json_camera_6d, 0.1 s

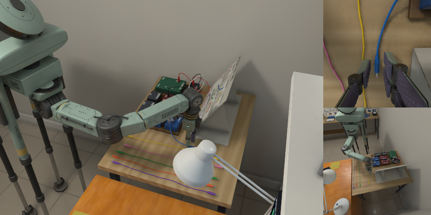R 129 153 1455, 0 79 61, 38 -57 73, 21. Base. Camera 1059, 0 -79 -61
{"arm": {"position": [0.129, 0.153, 1.455], "rotation": [-0.924, -0.234, 0.304, 0.383, -0.566, 0.730], "gripper": 0.021}, "base": [0.000, 0.000, 0.000]}

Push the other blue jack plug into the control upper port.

{"arm": {"position": [0.129, 0.155, 1.457], "rotation": [-0.923, -0.233, 0.305, 0.384, -0.567, 0.729], "gripper": 0.021}, "base": [0.000, 0.000, 0.000]}
